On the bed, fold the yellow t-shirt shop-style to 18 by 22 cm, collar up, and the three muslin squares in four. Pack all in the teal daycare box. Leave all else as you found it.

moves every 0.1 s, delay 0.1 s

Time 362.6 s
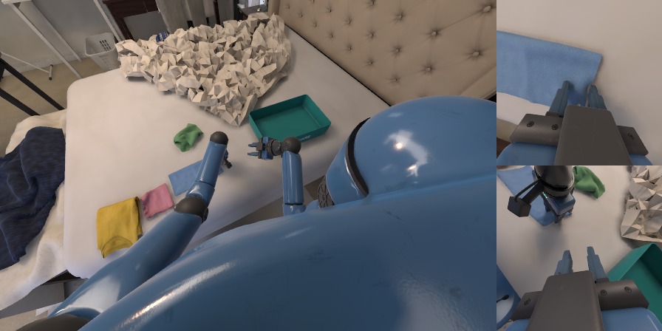C561 R502670363433565536510459591031e542654265 L456699359478597502587519546038e455632280

L498505500
L497505499499500502490
hold
L496504498
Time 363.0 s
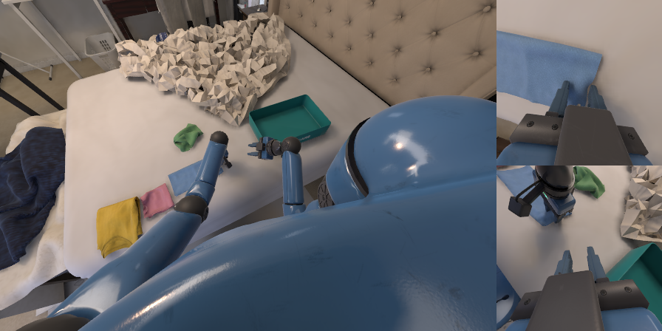C561 R502670363433565536510459591031e542654265 L456699359477597502587520546031e455631280

L496504498499499502495
L495504498499499502490
hold
L497503499500500501497
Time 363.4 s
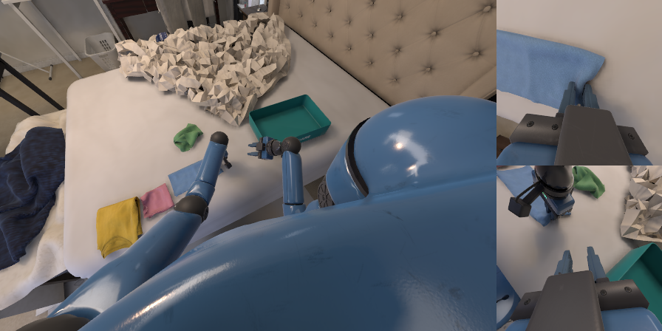C561 R502670363433565536510459591031e542654265 L455700358476597501586521547018e456631280

L496504499499500502500
L497503499499500502495
L496503499
L497503499500500501497
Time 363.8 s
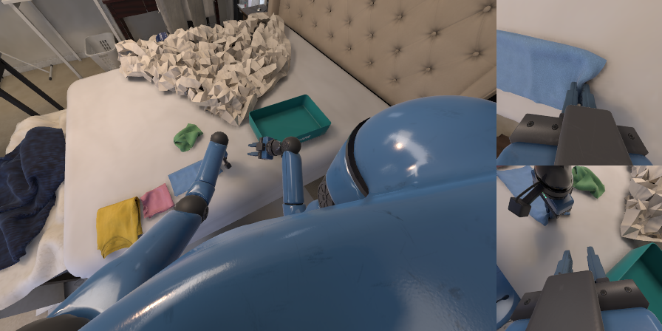C561 R502670363433565536510459591031e542654265 L454700358474597500585523547011e455631280

L496504499499500502500
L497503499499500502497
L496503499
L497503499500499501500
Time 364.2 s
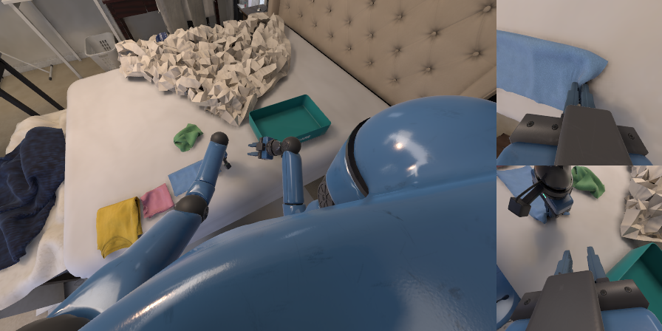C561 R501670363433565536510459591031e541654265 L453700357472596499585525546008e455631281

L496503499
L497504499499500501500
hold
L498503500
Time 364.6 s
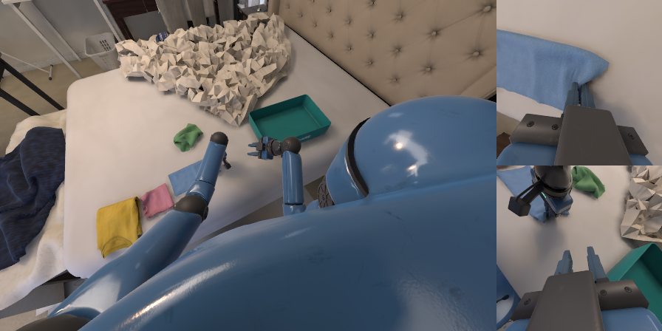C561 R502670363433565536510459591031e542654265 L452700357472596498584526547008e455631281

L498503500500500501500
hold
L499504500
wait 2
L498502500500500499500
L498500499501500498500
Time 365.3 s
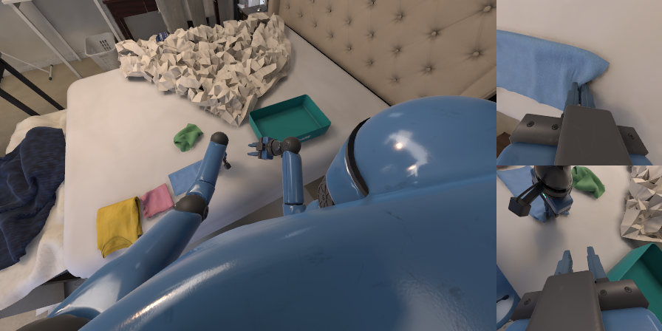C561 R502670363433565536510459591031e542654265 L452700357471596498584526547008e455631281

L498496499502500496500
L498491499503500494500
L497489499503500493500
L497488499503500493500
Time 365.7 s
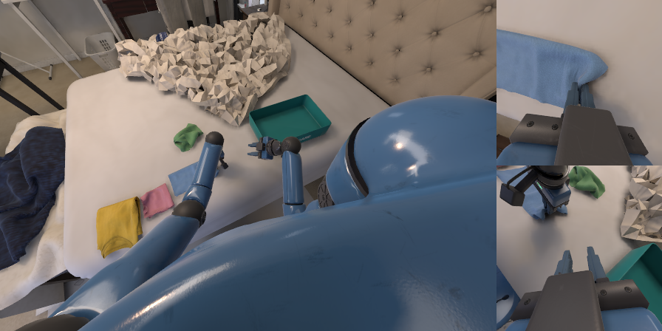C561 R502670363433565536510459591031e542654265 L451697356478598501586518548008e453634277

L498489499503500493500
L498491499503500494500
L498494499502500495500
L499496500502500497500
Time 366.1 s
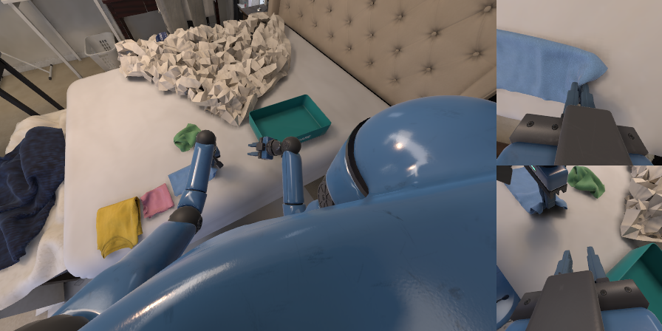C561 R502670363433565536510459591031e542654265 L450692356488599505587508548008e450637273

hold
hold
hold
L498498499501500498500
L496494498503500497500
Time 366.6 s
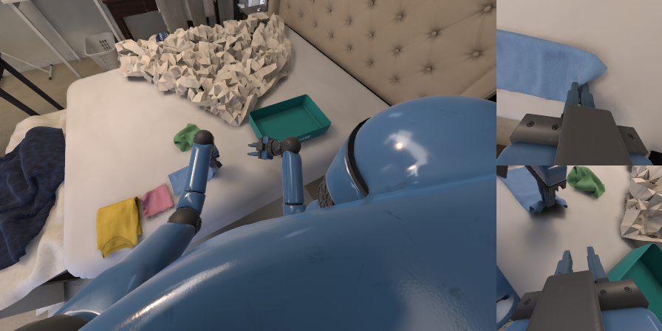C561 R502670363433565536510459591031e542654265 L450691356490599507587506548008e449638272

L494491496505499495500
L492487494507499493500
L488485493508500491500
L486486493509500489500
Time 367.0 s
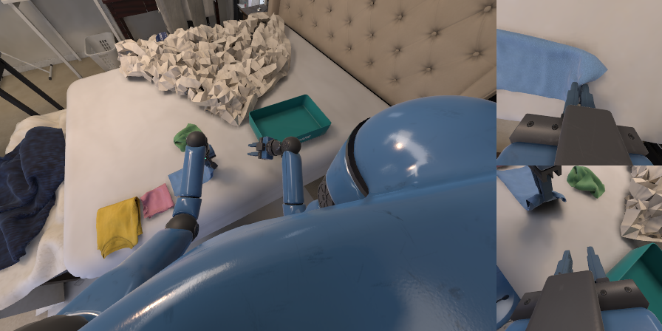C561 R502670363433565536510459591031e542654264 L447687354497599514587495549008e447641267

L484487492508500488500
L482488490508500488500
L481490490508500488500
L481492489507500488500
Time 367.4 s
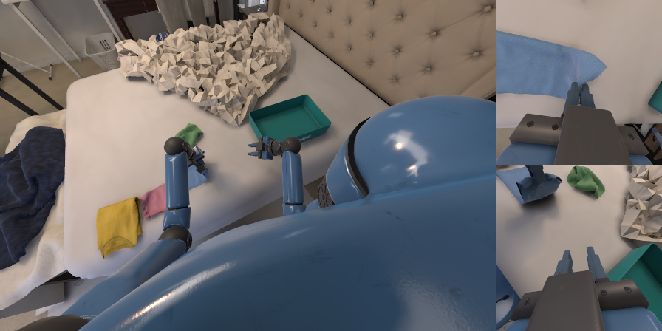C561 R502670363433565536510459591031e542654265 L440680350514595526584474547008e441646258

L480496489507501488500
L479500489507501489500
L479502489508501489500
L479503489507502489500
